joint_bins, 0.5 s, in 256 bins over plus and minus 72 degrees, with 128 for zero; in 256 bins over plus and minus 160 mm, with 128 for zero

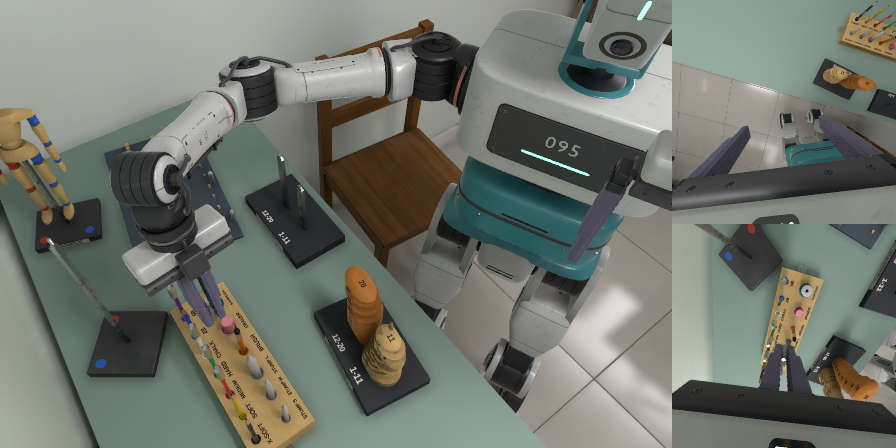R joints 88 51 -69 72 -89 101 128, 553 -351 199, 7 18 -98, -95 30 -1, 10. L joints 152 29 -111 93 143 -100 59, 349 128 417, 0 0 -100, 0 -100 0, 128. Torso joints 358. Base. Camera 761 -12 884, -52 -31 -80, -51 86 0

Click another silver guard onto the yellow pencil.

128 104 126 106 122 116 153 1 128 128 128 128 128 128 128 255 128 128 128 128
